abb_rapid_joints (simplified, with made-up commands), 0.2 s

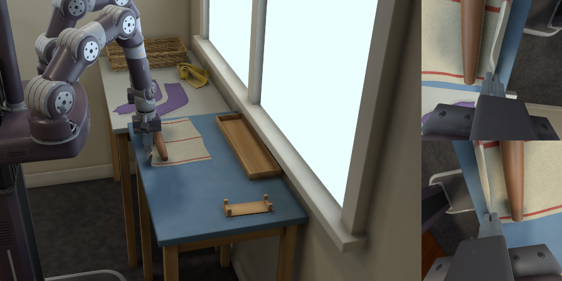R joints -43 48 18 99 0 14 -48, 339 72 57, 1 1 -100, 100 1 1, 3. L joints 23 27 49 97 0 8 -112, 340 306 56, 0 0 -100, -100 0 0, 3. Torso joints 813. Base. Camera 199 -1507 989, 20 84 -50, 98 -22 1
T_ROB_R: MoveAbsJ [-43.0,48.0,18.3,99.5,0.2,13.5,-47.8], v10, fine, tool0;
T_ROB_R: g_MoveTo 2.7;
T_ROB_L: MoveAbsJ [22.6,26.8,48.7,97.2,-0.1,7.5,-112.5], v10, fine, tool0;
T_ROB_L: g_MoveTo 2.6;
Set_torso [813.1];
Set_base [0.0,0.0,0.0];

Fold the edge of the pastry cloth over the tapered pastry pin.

T_ROB_R: MoveAbsJ [-40.4,49.6,16.3,95.7,-0.2,17.6,-49.9], v150, fine, tool0;
T_ROB_R: g_MoveTo 5.3;
T_ROB_L: MoveAbsJ [21.0,28.9,46.0,93.5,0.5,11.9,-111.5], v150, fine, tool0;
T_ROB_L: g_MoveTo 0.0;
Set_base [-0.1,-0.2,0.0];
